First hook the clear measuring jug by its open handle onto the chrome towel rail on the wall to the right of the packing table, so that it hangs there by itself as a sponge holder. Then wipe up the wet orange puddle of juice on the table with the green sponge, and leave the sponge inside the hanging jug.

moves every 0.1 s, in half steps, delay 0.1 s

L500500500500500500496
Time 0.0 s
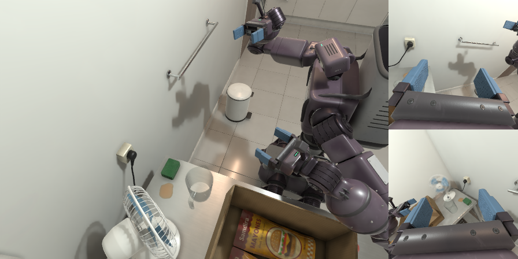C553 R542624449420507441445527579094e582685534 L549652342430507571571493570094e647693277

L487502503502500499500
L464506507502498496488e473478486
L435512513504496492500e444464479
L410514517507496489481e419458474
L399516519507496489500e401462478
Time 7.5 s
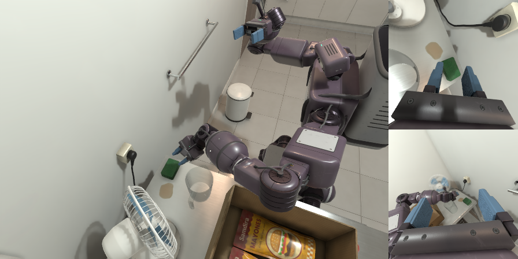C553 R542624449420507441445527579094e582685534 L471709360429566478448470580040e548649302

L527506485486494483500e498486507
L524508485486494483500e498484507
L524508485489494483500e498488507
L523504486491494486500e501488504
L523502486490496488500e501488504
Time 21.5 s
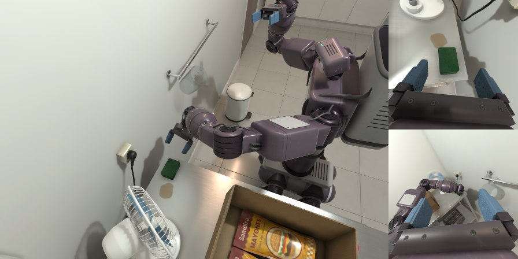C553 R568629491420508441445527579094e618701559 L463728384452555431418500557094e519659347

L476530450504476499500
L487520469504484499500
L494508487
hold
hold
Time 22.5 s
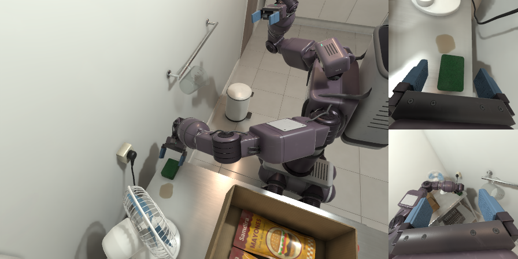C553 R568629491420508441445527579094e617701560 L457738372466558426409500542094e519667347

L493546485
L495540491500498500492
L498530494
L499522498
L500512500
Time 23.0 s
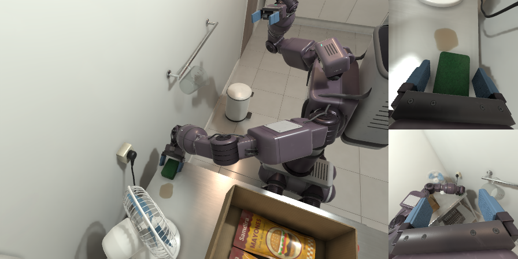C553 R568629491420508441445527579094e617701560 L456748369468557424408500539086e518673348

hold
hold
L500500500500500500460
L500500500500500500460
L500500500500500500460
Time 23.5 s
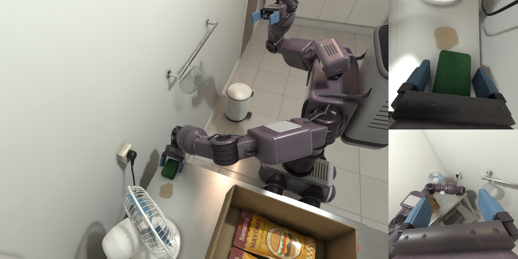C553 R568629491420508441445527579094e617701560 L456749369468557425408500539085e518674349

hold
L500500500500500500470
L500500500
hold
hold
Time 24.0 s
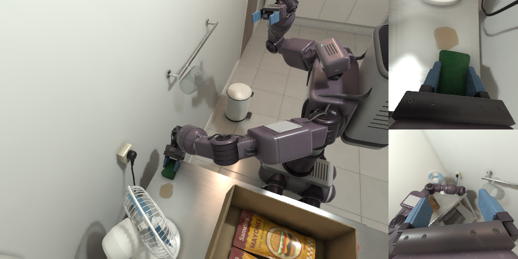C553 R568629491420508441445527579094e617701559 L456749369468557425408500539048e518674349

hold
L500502500500500500496
L499500498
L498486488
L500474474
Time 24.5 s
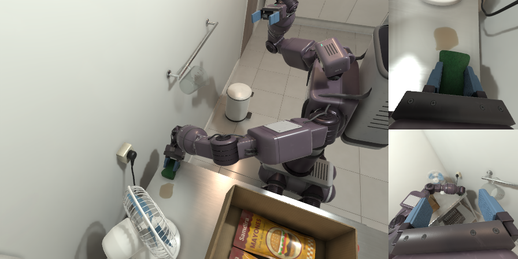C553 R568629491420508441445527579094e617701559 L456747368468557424408500539041e518673348

L501480460e508474470
L500494450
L497506450
L498512454
L499518464
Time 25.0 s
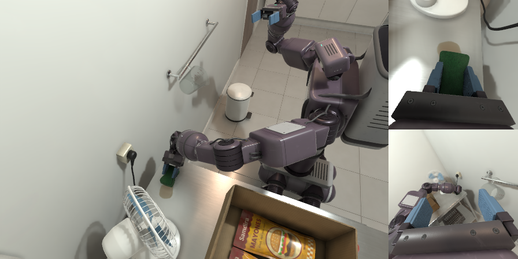C553 R568629491420508441445527579094e617701560 L456746357468557424408500539041e520670341

L498522476
L486516480
L475508479
L467506476
L463504471
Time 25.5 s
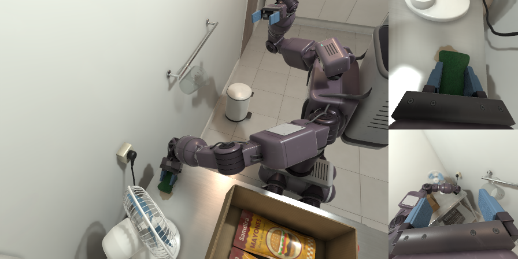C553 R568629491420508441445527579094e617701560 L452749351468557424408500539042e521672339

L463504453
L469504435
L491504430
L517504442e515484462
L539502472
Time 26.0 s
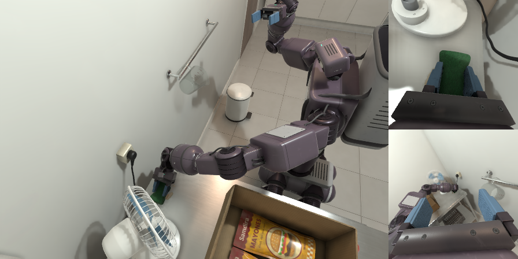C553 R568629491420508441445527579094e617701560 L446749337468557424408500539042e522674335

L549502506
L547504541
L535504564
L511502569502500499500
L485504560
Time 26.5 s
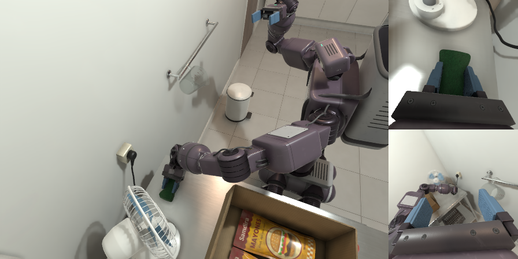C553 R568629491420508441445527579094e617701560 L456749346467557425408500540042e523671333

L461504528
L449504495
L453502459e498508510
R499500498 L465502436
L491502432
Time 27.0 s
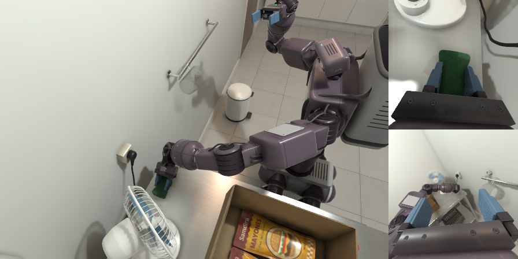C553 R568629491420508441445527579094e618701560 L446749344468557425408500539041e521674339

L515504443
L538504474
L552504506
L549502540
L535504564
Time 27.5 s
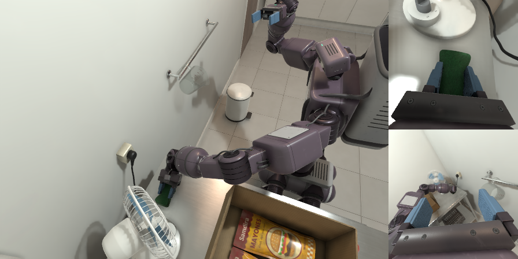C553 R568629491420508441445527579094e618701559 L453749337467557425408500540042e524671330

L509504570
L490498563e482504544
L495470556500506500500e491480526
L509442555500514500500
L525426558500522500500
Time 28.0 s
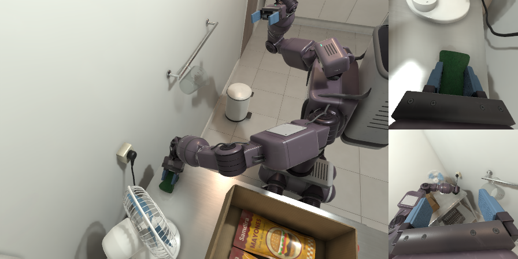C553 R567629491420508441445527579094e617701559 L455745353465557426410500543041e522670336

L529430567500528500500
L529436575500530500500
L531438578500530500500
L534434578500532500500e505456503
L532438572500530500500e505458506
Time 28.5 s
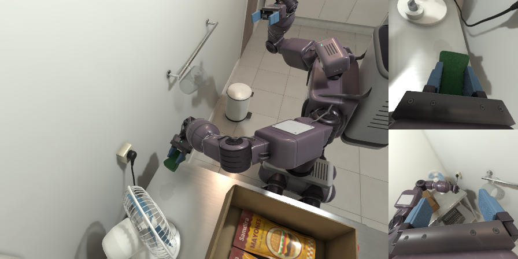C553 R568629491420508441445527579094e617701559 L464726373446557438424500565041e524658334

L517464546499518498500
L504490515
L500502500
hold
hold
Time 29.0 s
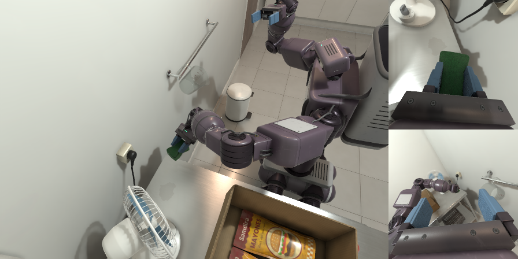C553 R568629491420508441445527579094e617701560 L467719380440557444432500574041e525652335

L508492516502506499500
L519482536502514496500
L532468557502524496500
L540458573501530494500
L544456578501532494500
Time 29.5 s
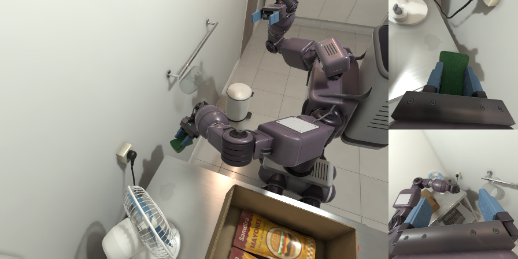C553 R568629491420508441445527579094e617701560 L472714390434559453443501582041e525650336

L545456579502532493500e501470520
L545456579502532493500e501470523
L544456581502532493500e500472526
L544456581502532493500e500474528
L545456579502530493500e500474531
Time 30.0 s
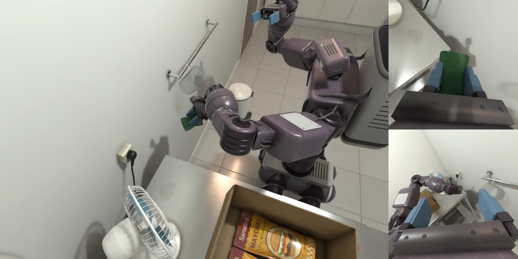C553 R568629491420508441445527579094e617701560 L485702412427564476470503595041e525642341

L544460581501530494500e498476533
L542460582501532494500e498478533
L542462582502532493500e500478534
L541466583502530493500
L539470587502528493500
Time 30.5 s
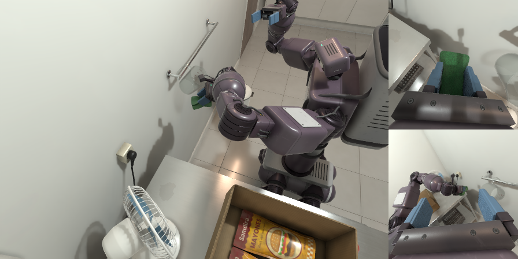C553 R568629491420508441445527579094e617701559 L497691434427569498500503600041e525636350

L536476590502528493500
L533480592501528494500
L531484594501528494500e500490565
L529488598501528494500
L528492596502526496500
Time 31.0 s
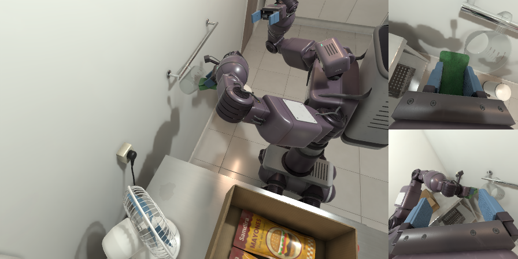C553 R568629491420508441445527579094e617701560 L508685462434573518528502596041e524632370

L521494579502520496500
L514496554502514496500
L507498528502508499500
hold
hold
